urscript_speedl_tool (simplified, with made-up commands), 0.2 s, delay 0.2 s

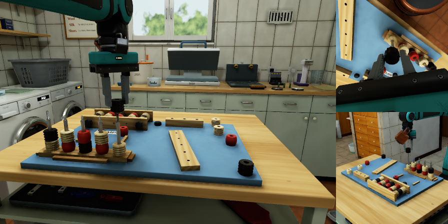R -131 117 537, 0 100 0, -78 0 -63, 36. Camera 1180, 0 26 96, 100 0 0

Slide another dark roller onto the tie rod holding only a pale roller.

speedl(in_tool([-0.003, 0.000, 0.087, 0.00, 0.00, 0.00]), a=5)
rq_move(194)
